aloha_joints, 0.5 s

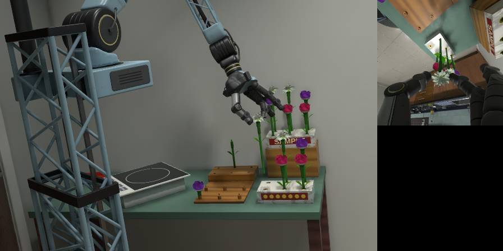R joints -19 50 -26 123 -36 15 43, 568 -167 295, -3 -48 -88, 99 -13 3, 40, tips 0 -33 176, 30 99 174, 0 31 178, -30 101 173. Torso joints 845. Camera -715 -1321 666, 63 75 -21, 74 -66 -13
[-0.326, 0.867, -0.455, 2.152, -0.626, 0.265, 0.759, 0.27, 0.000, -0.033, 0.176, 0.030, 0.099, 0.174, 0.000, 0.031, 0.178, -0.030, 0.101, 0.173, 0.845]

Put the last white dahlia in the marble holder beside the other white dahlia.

[-0.303, 0.914, -0.471, 2.136, -0.635, 0.219, 0.754, 0.17, 0.000, -0.028, 0.174, 0.030, 0.100, 0.174, 0.000, 0.023, 0.175, -0.030, 0.101, 0.174, 0.846]
